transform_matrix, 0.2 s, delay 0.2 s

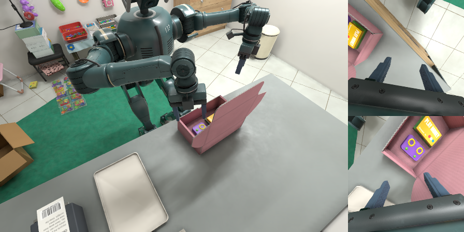R 534 -121 181, 15 8 -99, 58 80 15, 80. L 437 246 164, 4 -10 -99, -45 89 -11, 67. Base. Camera 807 -372 661, -51 34 -79, 57 82 -2
right matrix: -0.805 0.575 0.148 0.534 0.589 0.804 0.076 -0.121 -0.075 0.148 -0.986 0.181; gripper: 0.080
left matrix: -0.894 -0.446 0.044 0.437 -0.448 0.888 -0.101 0.246 0.006 -0.110 -0.994 0.164; gripper: 0.067
base: 0.000 0.000 0.000

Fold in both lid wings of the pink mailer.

right matrix: -0.500 0.862 0.086 0.552 0.849 0.468 0.246 -0.159 0.171 0.196 -0.966 0.235
left matrix: -0.564 -0.825 0.042 0.509 -0.810 0.543 -0.220 0.234 0.159 -0.158 -0.975 0.203; gripper: 0.080
